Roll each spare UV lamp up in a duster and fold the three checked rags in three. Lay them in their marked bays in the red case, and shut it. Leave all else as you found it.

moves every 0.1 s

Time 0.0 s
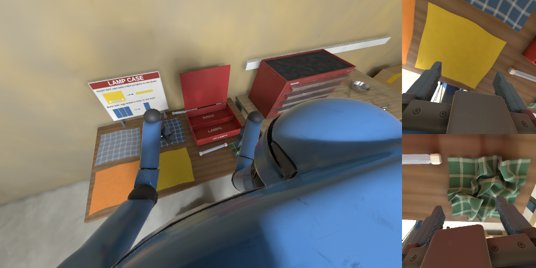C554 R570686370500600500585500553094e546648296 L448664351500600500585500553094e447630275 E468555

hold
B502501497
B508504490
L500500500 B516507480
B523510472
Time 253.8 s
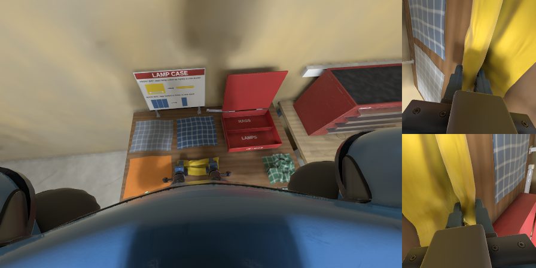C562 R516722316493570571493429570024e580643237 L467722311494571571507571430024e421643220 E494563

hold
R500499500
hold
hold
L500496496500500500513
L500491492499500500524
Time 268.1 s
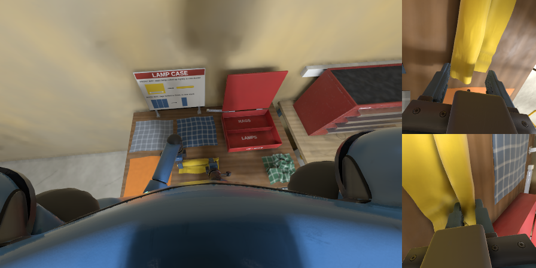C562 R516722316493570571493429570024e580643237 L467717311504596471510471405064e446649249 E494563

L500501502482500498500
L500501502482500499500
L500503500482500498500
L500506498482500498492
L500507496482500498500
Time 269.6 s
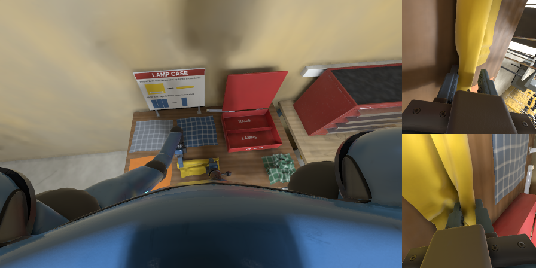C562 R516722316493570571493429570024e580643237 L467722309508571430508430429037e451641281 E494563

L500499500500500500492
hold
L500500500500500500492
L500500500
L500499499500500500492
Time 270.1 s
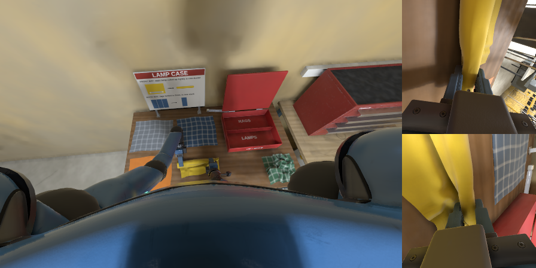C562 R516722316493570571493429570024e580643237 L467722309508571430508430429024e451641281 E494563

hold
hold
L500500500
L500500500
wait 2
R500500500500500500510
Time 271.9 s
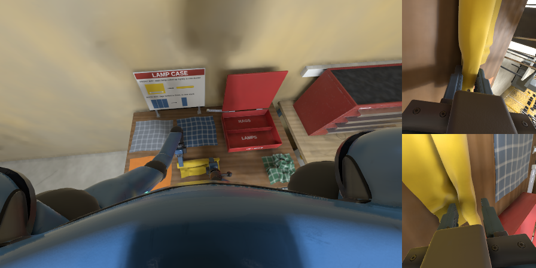C562 R517719313494576565492435576050e582642236 L467722309508571430508430429024e451641281 E494563

R500494497482500498500
R499497501482500498500
R498498502482500498500
R499498502481499498500
R499499502481499498500
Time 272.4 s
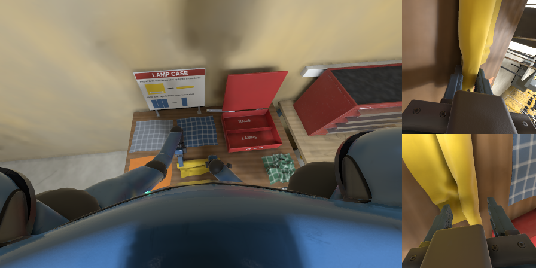C562 R517717314496594534490466593064e571645234 L467722309508571430508430429024e451641281 E494563

R500500502482500498500
R500499502482500498500
R500499503482500498500
R499500503481500498500
R499500502481500498500
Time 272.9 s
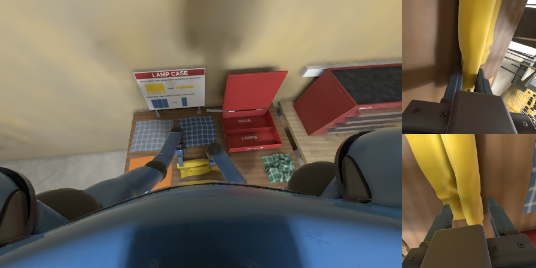C562 R516717315500600499489501599064e558648245 L467722309508571430508430429024e451641281 E494563

R500499502482500498500
R501500502482500497500
R500500502482500497500
R499500502482500498500
R500500502481500498500
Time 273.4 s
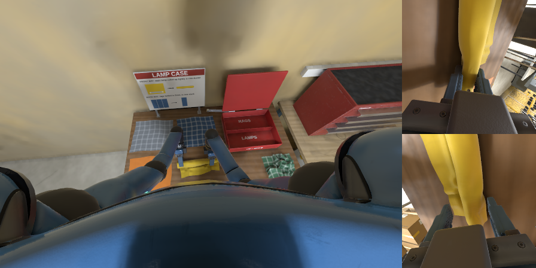C562 R516717316504593465490536593064e548648263 L467722309508571430508430429024e451641281 E494563

R500501502481500498500
R500504500482500498500
R500506498482500498492
R500507497482500498500
R501506496484500498500
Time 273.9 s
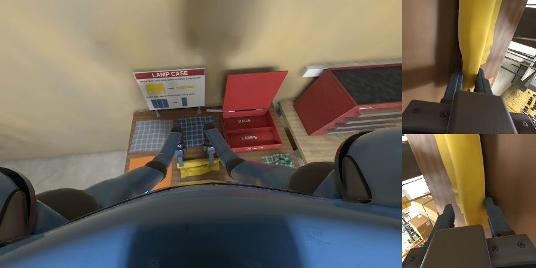C562 R516720316507575434492566575056e540643285 L467722309508571430508430429024e451641281 E494563

R501505494490500499492
R501505493
R501504495500500500492
hold
R500500499500500500497
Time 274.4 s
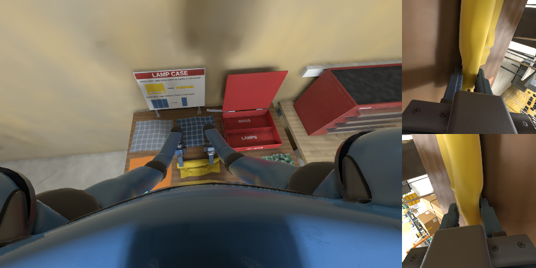C562 R517722314507571430492570571037e538641290 L467722309508571430508430429024e451641281 E494563

hold
hold
hold
R500500500501500500492
hold
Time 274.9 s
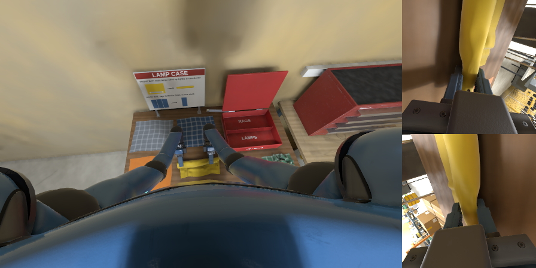C562 R517722313507571430492570571029e538641290 L467722309508571430508430429024e451641281 E494563

R500500499500500500492
R500499500
R500499500500500500492
hold
hold
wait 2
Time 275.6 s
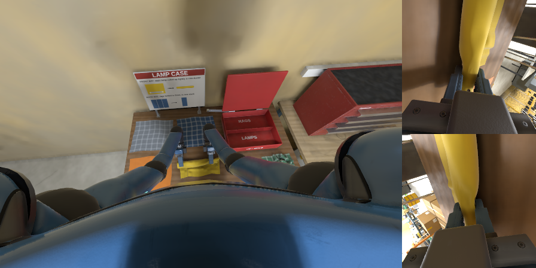C562 R517722314508571430493570571024e538641290 L467722309508571430507430429024e451641281 E494563

R500500500505500501500 L500500500506499501500
R500501501511500501500 L500501501512499501500
R500500499514500502500 L500501499514500502500
R500500499516500502500 L500500499515500502500
R500500499516500502500 L500500500516499502500
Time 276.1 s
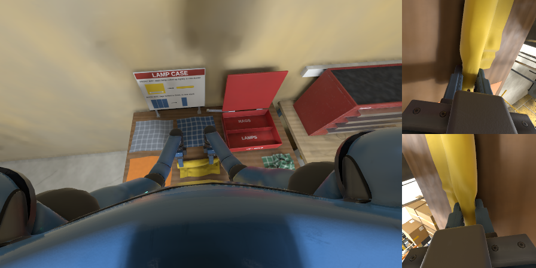C562 R517722314506584446491554584024e543646276 L467722309506584446509446416024e449646267 E494563

R500500500516500502500 L500500501517499502500
R500501501517500502500 L500501501517500501500
R500501501518500502500 L500501502517500502500
R500500501518500502500 L500500501518499502500
R500500501518499502500 L500499501519499502500
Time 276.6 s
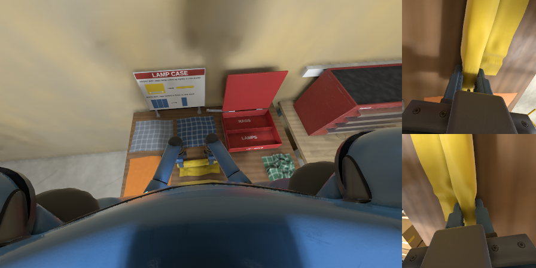C562 R517722314502597477490523597024e550649258 L467722309503597477510476403024e446649247 E494563

R500500500519500502500 L500500501519500502500
R500500500519500502500 L500500501519500502500
R500500501518500502500 L500500502519499501500
R500500501519500502500 L500500502519499501500
R500500501519499502500 L500500501519500502500
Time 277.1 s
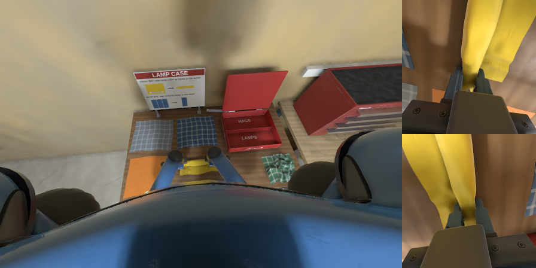C562 R516722315499599513490487599024e560648242 L467722310500599513510513401024e440648230 E494563

R500501501518500502500 L500500501519500502500
R500501501518500501500 L499500502518499501500
R500500501518500501500 L499500501518499501500
R501500501517500502500 L500500501518500502500
R501500501517500502500 L500499501517500502500
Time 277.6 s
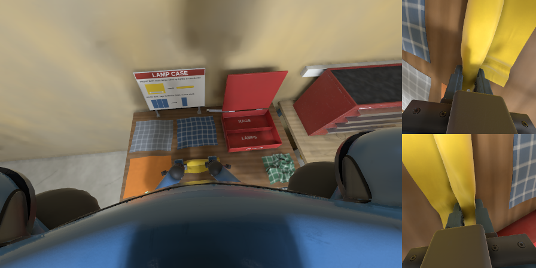C562 R516722316495589546491454588024e572645235 L467722311496589546509546412024e430644219 E494563

R501500500516500501500 L499499501516499501500
R500500500515500501500 L499500501516500501500
R501500501515500501500 L499500501515500502500
R501500501513500501500 L500499501513499501500
R500500500507500501500 L500499500508500500500
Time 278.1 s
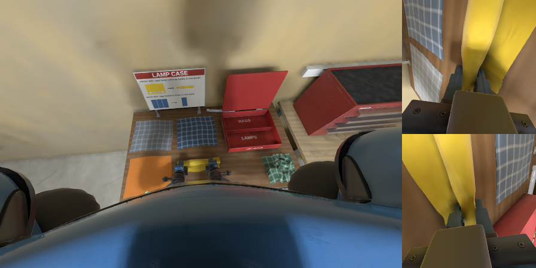C562 R516722316493572569492430571024e580643237 L467722311494572569508569428024e422643219 E494563

hold
hold
R500500500500500500500
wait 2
L500499501500499500510
L500499501500499500505
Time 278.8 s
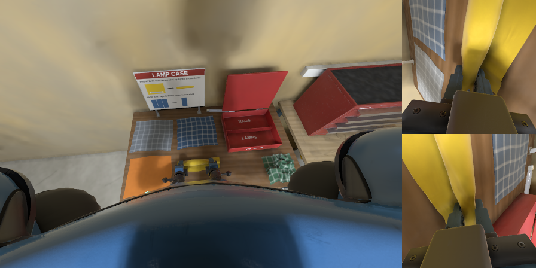C562 R516722316493570571493429570024e580643237 L467722311494570571508571430024e421643220 E494563

hold
hold
hold
hold
hold
hold
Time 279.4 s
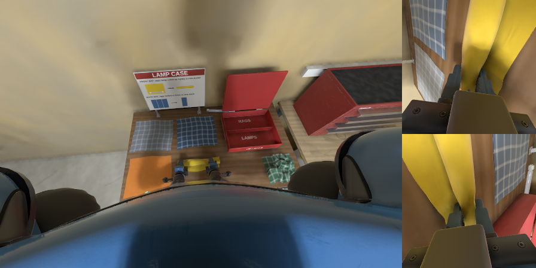C562 R516722316493570571493429570024e580643237 L467722312494570571508571430029e421643220 E494563

L500496495500500500515
L501492491499500500528
L500490492492500499500
L500491494485500499535
L500495497482500498500
